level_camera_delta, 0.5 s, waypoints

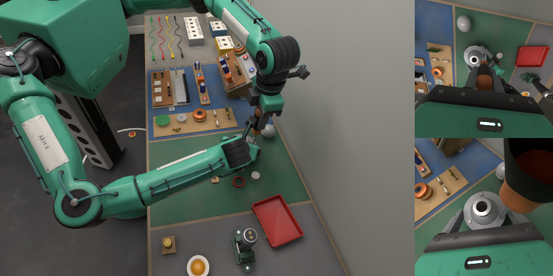R 123 644 479, 24 71 66, 94 1 -34, 98. L 151 489 451, 0 100 1, 16 1 -99, 29. Base. Camera 1497, 0 78 62, 100 0 0

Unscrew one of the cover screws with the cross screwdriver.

R501500500500500500490 L499499500500379499471 B500500500
